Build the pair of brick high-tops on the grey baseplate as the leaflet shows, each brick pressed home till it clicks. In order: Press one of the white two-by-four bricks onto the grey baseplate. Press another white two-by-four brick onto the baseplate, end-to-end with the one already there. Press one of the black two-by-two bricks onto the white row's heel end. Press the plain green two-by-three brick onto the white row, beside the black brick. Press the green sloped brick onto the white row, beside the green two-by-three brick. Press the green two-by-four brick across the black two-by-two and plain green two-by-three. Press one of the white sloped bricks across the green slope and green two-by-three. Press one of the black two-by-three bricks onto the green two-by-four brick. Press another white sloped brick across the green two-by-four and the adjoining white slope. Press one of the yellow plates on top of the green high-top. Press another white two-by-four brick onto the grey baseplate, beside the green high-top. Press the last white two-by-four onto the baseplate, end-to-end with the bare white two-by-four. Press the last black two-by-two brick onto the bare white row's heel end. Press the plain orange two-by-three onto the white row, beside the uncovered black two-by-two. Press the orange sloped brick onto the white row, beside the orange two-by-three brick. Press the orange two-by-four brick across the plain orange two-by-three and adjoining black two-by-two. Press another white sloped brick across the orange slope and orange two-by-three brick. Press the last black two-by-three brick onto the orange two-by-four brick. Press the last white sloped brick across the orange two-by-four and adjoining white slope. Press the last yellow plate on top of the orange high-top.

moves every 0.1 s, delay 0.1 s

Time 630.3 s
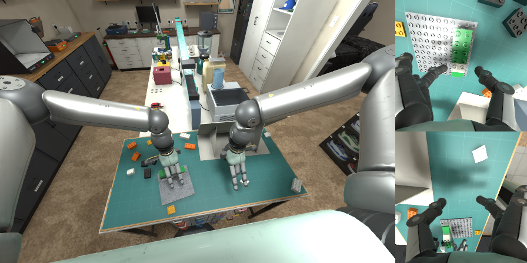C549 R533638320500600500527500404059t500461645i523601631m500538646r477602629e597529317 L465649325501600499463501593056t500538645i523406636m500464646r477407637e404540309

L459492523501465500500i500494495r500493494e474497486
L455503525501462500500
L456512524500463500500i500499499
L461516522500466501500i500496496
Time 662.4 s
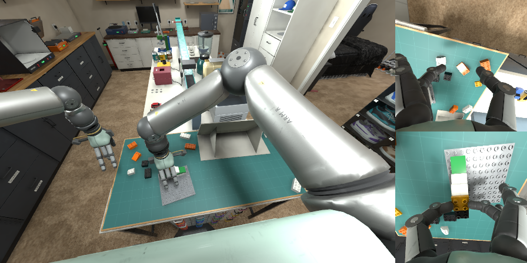C549 R462648321500600501529501404025t500477629i523577645m500520631r477577645e524533324 L393638342500600500471500596059t500539645i523399631m500462646r477399630e368535280

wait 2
R502503499t500508497m500487495
R502502499t500503499m500495499
R502500499t500499500m500500501
Rm500501500
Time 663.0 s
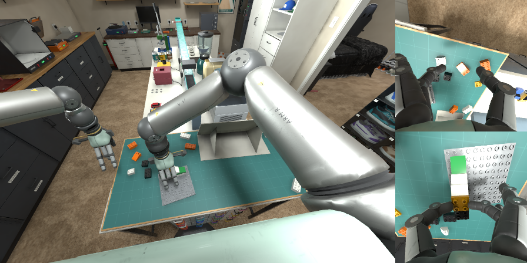C549 R462648321500600501529500404025t500477628i523577645m500520630r477577645e524534324 L393638342500600500471500596059t500539645i523399631m500462646r477399630e368535280

Rt500499500
R501499500t500498500m500502500
R501498499t500496500i500503499m500505500r500503499
R501496499t500493500i500510495m500509500r500510495
R501493499t500491502i500514492m500511501r500513493
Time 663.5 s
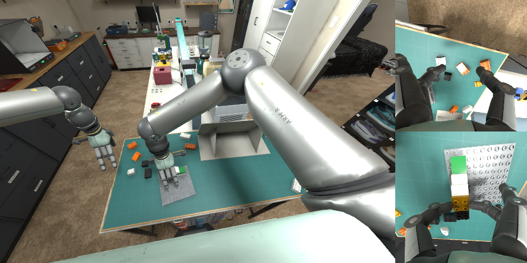C549 R462648321500600500529500404029t500475628i523578645m500522630r477578645e524534324 L393638342500600500471500596059t500539645i523399631m500462646r477399630e368535280

R502490499t500489506i500514492m500512505r500517490
R506486499t500489509i500513491m500510509r500515491
R509484499t500494506i500510493m500507507r500512492
R508486498t500497503i500509493r500507494
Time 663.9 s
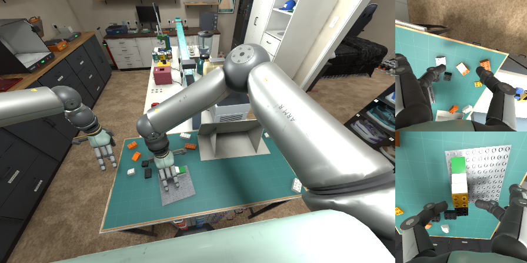C549 R463644321500600501529500404053t500464633i523593636m500535635r477595635e526531324 L393638342500600500471500596059t500539645i523399631m500462646r477399630e368535280

R506490498
R503494499r500502498
Rr500502498
Rt500499500i500501499
